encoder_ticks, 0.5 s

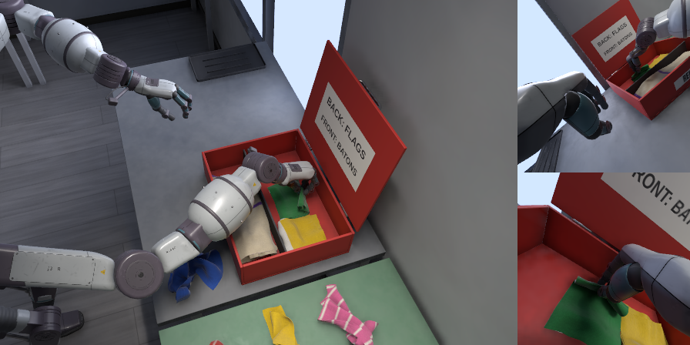R joints 92 15 -54 57 26 -56 37, 1048 -80 52, 17 1 -99, 99 1 17, 0, tips 21 49 154, 30 68 155, 6 67 155. L joints 122 70 -101 126 37 -46 64, 722 239 202, 33 -8 -94, -90 26 -34, 29, tips 21 -33 153, 30 -83 155, 6 -83 154. Torso joints 406. Base. Camera 630 -882 1254, 20 59 -78, 95 -32 0
3091,2219,1433,2694,2347,1409,2470,0,21,49,154,30,68,155,6,67,155,3440,2846,902,3478,2464,1530,2771,29,21,-33,153,30,-83,155,6,-83,154,406,0,0,2048

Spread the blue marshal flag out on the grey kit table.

3054,2249,1422,2768,2214,1485,2579,15,21,40,153,30,75,155,6,77,155,3440,2846,901,3478,2464,1530,2771,29,21,-34,153,30,-82,155,6,-82,154,407,0,0,2048
